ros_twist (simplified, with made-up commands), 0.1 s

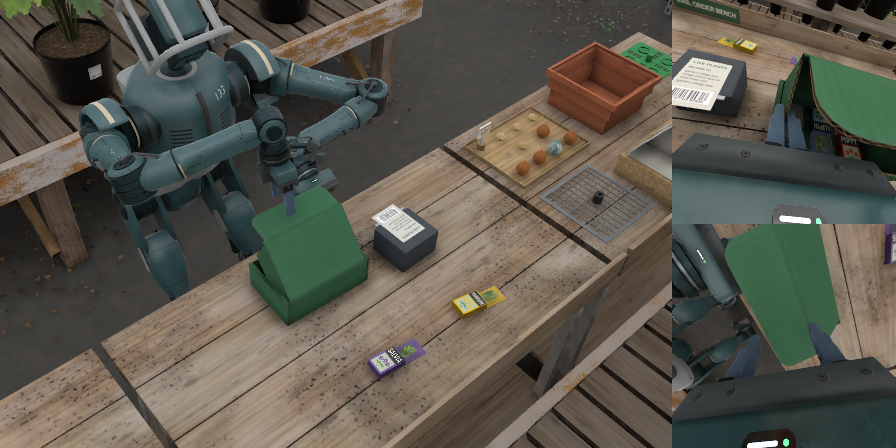R 473 -14 242, 10 6 -99, 97 -22 8, 66. L 507 115 120, 90 -4 -44, -4 -100 1, 2. Base. Camera 1431 -716 1382, -52 47 -72, 65 76 2

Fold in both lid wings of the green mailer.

right_twist: {linear: {x: 0.052, y: 0.054, z: -0.049}, angular: {x: -0.18, y: 0.15, z: 0.41}}
right_gripper: {position: 0.066}
left_twist: {linear: {x: 0.000, y: 0.000, z: 0.000}, angular: {x: 0.00, y: 0.00, z: 0.00}}
left_gripper: {position: 0.000}
cmd_vel: {linear: {x: 0.000, y: 0.000}, angular: {z: 0.00}}
